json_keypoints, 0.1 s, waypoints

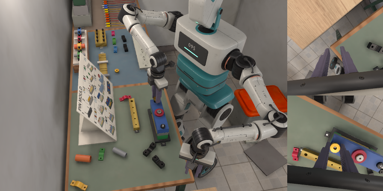R 360 7 123, 0 0 -100, 15 99 0, 29. L 471 414 89, 0 0 -100, 57 -82 0, 31. Base. Camera 933 717 1110, -39 -56 -73, -82 57 0
{"right": {"points": [360.2, 7.1, 242.6, 356.3, -16.7, 122.5, 363.8, 31.3, 122.6]}, "left": {"points": [471.3, 414.3, 208.6, 486.2, 392.9, 88.6, 456.8, 435.1, 88.5]}, "base": [0.0, 0.0, 0.000]}

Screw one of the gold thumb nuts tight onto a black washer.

{"right": {"points": [361.9, 7.5, 242.9, 360.2, -2.5, 122.9, 363.8, 17.4, 122.9]}, "left": {"points": [471.7, 413.7, 208.5, 486.4, 392.3, 88.6, 457.0, 434.4, 88.5]}, "base": [0.0, -0.1, 0.000]}
